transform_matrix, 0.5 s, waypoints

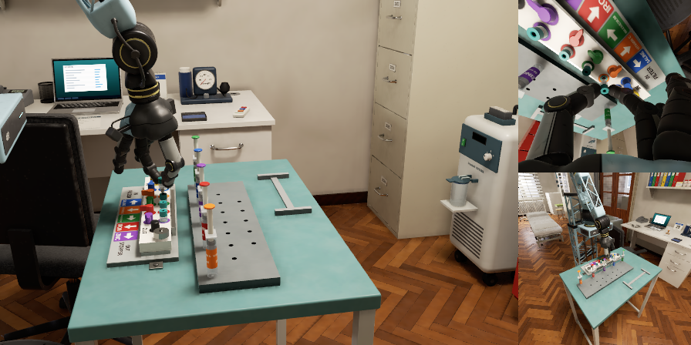R 478 -164 85, 12 15 -98, -56 83 6, 10, tips 0 -18 176, 30 108 170, 0 15 178, -30 109 169. Camera 395 -1228 466, 25 91 -34, 96 -27 -1
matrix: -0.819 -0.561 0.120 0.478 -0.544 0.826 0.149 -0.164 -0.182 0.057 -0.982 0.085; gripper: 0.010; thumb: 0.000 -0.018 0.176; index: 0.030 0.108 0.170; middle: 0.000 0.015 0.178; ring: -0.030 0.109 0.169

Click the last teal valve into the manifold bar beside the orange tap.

matrix: -0.820 -0.560 0.120 0.481 -0.543 0.826 0.149 -0.163 -0.182 0.057 -0.982 0.072; gripper: 0.000; thumb: 0.000 -0.014 0.175; middle: 0.000 0.010 0.176; ring: -0.030 0.115 0.165
